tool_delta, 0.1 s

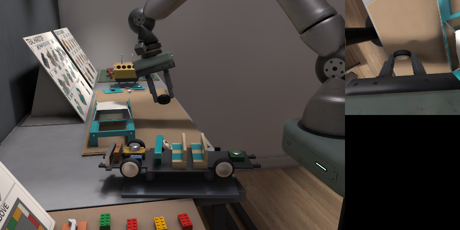R -27 225 903, 27 95 -14, -95 29 10, 37. Base. Camera 323, 0 30 95, 100 0 0

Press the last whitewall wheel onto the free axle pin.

R556462510512518504490
